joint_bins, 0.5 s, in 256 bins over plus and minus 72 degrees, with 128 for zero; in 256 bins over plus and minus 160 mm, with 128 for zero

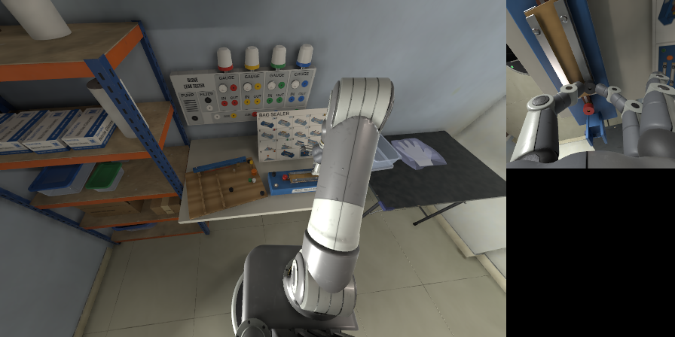R joints 7 38 -13 101 -1 49 -25, 592 -164 946, 0 0 -100, 97 -25 0, 18, tips 0 -23 175, 30 107 171, 0 18 177, -30 111 168. Torso joints 820. Base. Camera 15 158 1682, 61 1 -79, 2 -100 0

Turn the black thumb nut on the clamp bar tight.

124 129 123 128 133 129 144 41 128 115 132 128 127 129 128 145 134 128 131 126 128 128 128 128
